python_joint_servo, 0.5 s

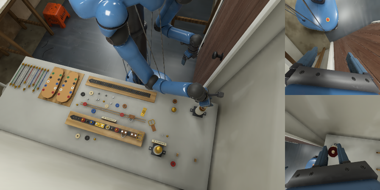R joints -18 29 107 21 -106 154, 585 27 1067, 32 47 -82, 83 -56 0, 32. L joints 8 -30 142 0 -112 -8, 236 238 875, 0 0 -100, 0 100 0, 94. Torso joints 682. Base. Camera 607 -420 1953, -30 18 -94, 59 80 -4
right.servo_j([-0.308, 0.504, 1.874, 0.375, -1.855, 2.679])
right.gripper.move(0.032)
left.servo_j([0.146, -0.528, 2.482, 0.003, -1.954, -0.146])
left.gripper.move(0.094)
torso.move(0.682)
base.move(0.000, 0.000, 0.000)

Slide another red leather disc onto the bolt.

right.servo_j([-0.340, 0.506, 1.831, 0.358, -1.809, 2.681])
right.gripper.move(0.023)
left.servo_j([0.147, -0.528, 2.482, 0.003, -1.954, -0.147])
